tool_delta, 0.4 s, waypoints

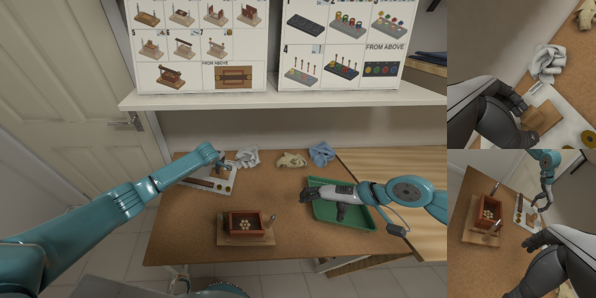R 329 494 231, 0 100 0, -81 0 58, 96, tips 15 -12 123, 21 106 124, 4 106 125. L -19 568 470, 0 100 1, -24 1 -97, 37, tips 15 -21 124, 21 -73 125, 4 -73 125. Base. Head 11 43. Camera 686, 0 68 73, 100 0 0

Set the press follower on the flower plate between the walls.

R500500501 L491457516500499501501t500500500i500500500m500500500 B500500500
